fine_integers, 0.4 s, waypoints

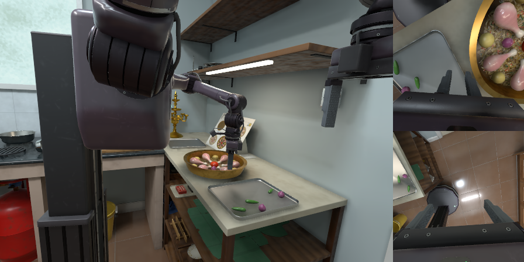R 422 -291 374, 0 0 -100, 0 -100 0, 110. L 423 259 100, 0 0 -100, 30 95 0, 29. Base. Camera 120 -542 410, 17 97 -19, 99 -16 5
42158,-29098,37359,31408,-2,-44,11000,42311,25858,9987,-4778,-31023,-46,2851,0,0,0

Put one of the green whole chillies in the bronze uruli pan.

42095,-29217,37341,31424,-1,-33,11000,45699,10894,8004,-4097,-31123,-18,2851,-12,22,2
